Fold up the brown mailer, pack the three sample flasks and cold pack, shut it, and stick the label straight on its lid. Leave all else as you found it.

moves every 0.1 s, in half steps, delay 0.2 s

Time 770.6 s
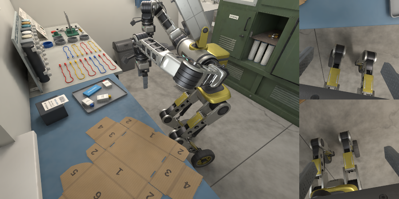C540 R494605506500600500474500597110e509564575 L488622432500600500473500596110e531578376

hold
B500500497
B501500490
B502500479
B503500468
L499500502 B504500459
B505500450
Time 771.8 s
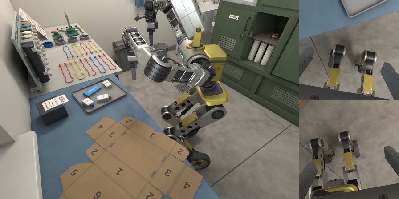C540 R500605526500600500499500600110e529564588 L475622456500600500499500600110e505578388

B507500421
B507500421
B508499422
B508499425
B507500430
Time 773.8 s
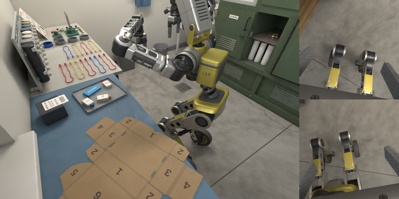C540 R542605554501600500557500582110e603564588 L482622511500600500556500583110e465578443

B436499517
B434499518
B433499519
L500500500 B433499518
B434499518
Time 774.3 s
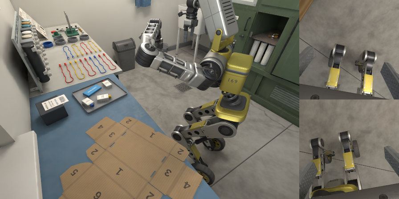C540 R566605533501600500551500586110e623564572 L508622486500600500551500586110e494578418

B437499517
B441499516
B447499515
B454499513
B463500510
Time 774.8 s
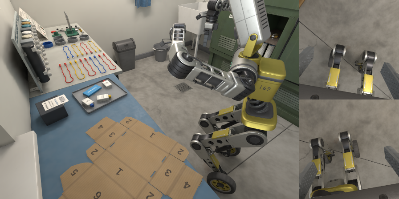C540 R591604513500600500546500589110e647564556 L537622463500600500545500589110e528578394

B472500507
B481500505
B491500503
B499500504
B505500511
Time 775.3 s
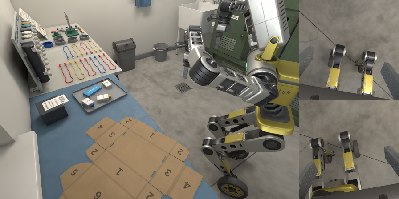C540 R604604505500600500543500590110e659564548 L551622453500600500542500591110e547578382

B509500521
B512500531
L499500497 B515500540
R498500499 B519501548
B522501556
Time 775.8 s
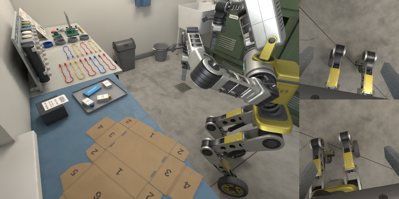C540 R595605503500600500536500593110e650564550 L546622447500600500535500593110e547578377

B525502563
B527502569
B529502574
B530502577
B531502579
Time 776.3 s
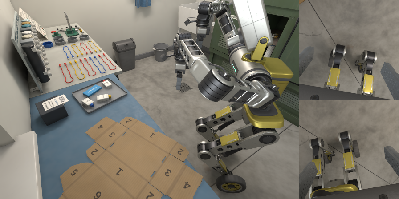C540 R567605492500600500513500599110e613564551 L533622427500600500513500599110e550578360

B531503580
B531503580
R501500498 L501500498 B531502578
B530502576
B528502572
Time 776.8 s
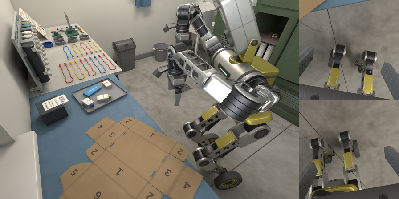C540 R537605470500600501483499599110e563564539 L524622397500600500483500598110e561578338

B526502566
B523501560
L499500502 B521501553
B518501545
B514500536
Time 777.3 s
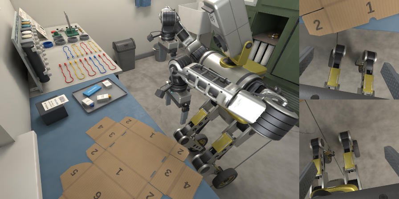C540 R518605444500600501459499591110e524564517 L523622371500600500458500591110e574578323

R501500503 B510500527
B507500517
L499500502 B503500507
hold
hold
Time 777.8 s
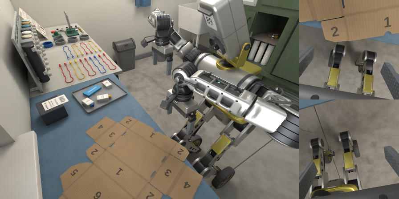C540 R512605432500600501449499586110e508564503 L525622359500600500449500586110e582578317

hold
hold
R458520464495498507486 L489496483490508509467
R418540429490494513472e473504455 L478492468480518518460
R400548416490494515500e469506447 L473490459477522521460
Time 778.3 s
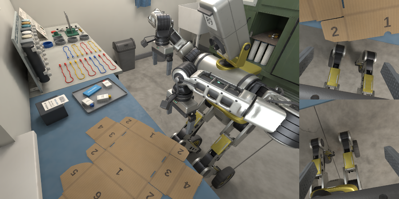C540 R511605432499600500449500586108e508564503 L525622360499600499450500586110e582578317

R400546416487494516486e468510445 L475488460474522522460
R400548416487492516500e469514443 L474486457472524523460
R400548416487492516486e469518441 L470480452466528526461
R401546414486494518500e471522437 L463462436449544532500
R402546415486494518486e474524436 L459442424432558536500
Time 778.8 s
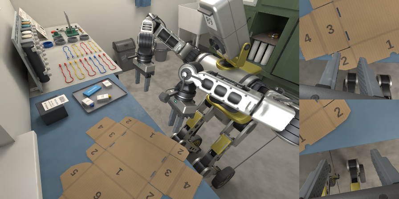C540 R485618410486598490444501583056e500566489 L518619348476595478468514594014e586577316

R402548415486494518500e475530432 L465428426425566533500
R400546416486494518485e478534431 L472422440419570526500
R400546416487492516500 L482422459417570521500
R400546416487492516486 L490426477415570518500
R401546414486494518500 L496434494417570519500e587536476
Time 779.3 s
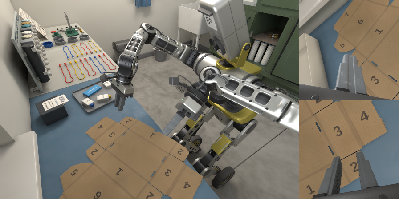C540 R458630387472593477439501579025e493573471 L509602331432557454508569572000e599577311

R402544415486494518489 L500442504420570524500e593548481
R412540423489494517500 L498444493421566531500
R423536433490494515500 L494448472421560538500
R451520460 L487462456413548535500
R480508486 L480478453404536527500
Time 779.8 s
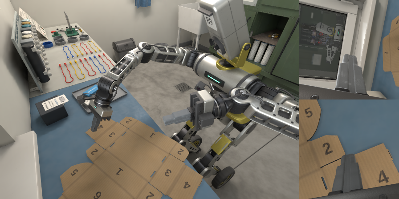C540 R434642365462586466434500575000e490589448 L508585328402509482510599495000e623588305

L472500474397530517500
L470524499394530512500
L470546516395534506500
L473560524396534502500
L478574530397538500500
